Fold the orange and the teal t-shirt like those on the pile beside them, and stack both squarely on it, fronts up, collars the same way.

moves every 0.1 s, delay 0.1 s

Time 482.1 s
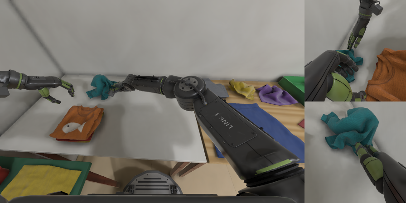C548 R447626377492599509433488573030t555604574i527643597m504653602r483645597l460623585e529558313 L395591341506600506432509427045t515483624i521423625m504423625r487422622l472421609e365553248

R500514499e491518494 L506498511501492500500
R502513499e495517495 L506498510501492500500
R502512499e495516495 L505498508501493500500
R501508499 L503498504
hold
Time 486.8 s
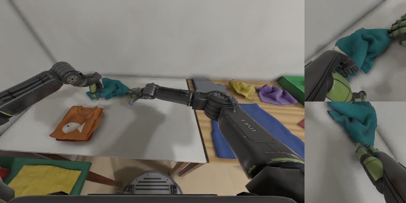C548 R473633370493599509436488576030t555604574i527643597m504653602r483645597l460623585e560575314 L422608362501600492504492400045t515483624i521423625m504423625r487422622l472421609e376562279

L508519506496488500500
L505519506497490500500
L503518505498494500500
L502519504
Rm499494507 L501518505
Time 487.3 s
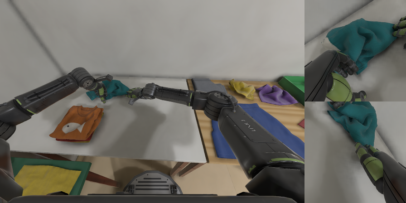C548 R472633370492599509436488576030t555604574i527643597m504653602r483645597l460623585e560575314 L425619365503599486521485403045t515483624i521423625m504423625r487422622l472421609e382567287

L501516504
L501509502
Rm500494507
hold
L500501499
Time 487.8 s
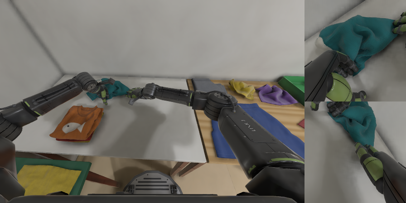C548 R472633370493599509436488576030t555604574i527643597m504654602r483645597l460623585e560575314 L425624367503599487521486403044t515483624i521424625m504424625r487422622l472421609e383570288

Rm500494506 Li501498501m500499501
Rm500495505
Li501497501m500498501
Rm500494505
R505502497
R510501496 Li500496500
R514501495498501499500 Lm500497500
R516501494m499495506
R518502494 Li500496501
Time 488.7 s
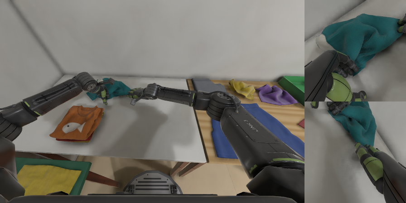C548 R475633369493599509436488576030t555604574i527643597m505653602r483645597l460623585e563575314 L425624367503599487521487403045t515483624i521424625m504423625r487422622l472421609e383570288

R519502493499501499500
R520501492e517496498
R521501492498501499500m498495505
R521501492498502499500
R521501492 Lm500500501
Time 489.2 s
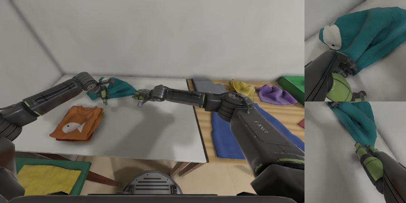C548 R485633366493599509437488577030t555604574i527643597m506653602r483645597l460623585e573574312 L425624367503599487521487403046t515483624i521423626m504421625r487422622l472421609e383570288

R520501492498502499500m497496505 Lm500501500
R519501492499502499500
R517500491499502499500m498499502 Li500497500
R516500492499502500500m499498502 Lm500501500
R514500493499502500500m499497503
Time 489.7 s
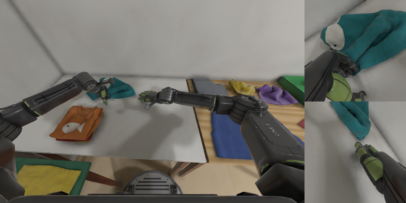C548 R494633362494599509439489579029t555604574i527643597m503652604r483645597l460623585e582574309 L425624367503599487521487403046t515483624i521423626m504422625r487422622l472421609e383570288

R512500493m500496504
R509500495m500499501
hold
hold
R500500499m500499500
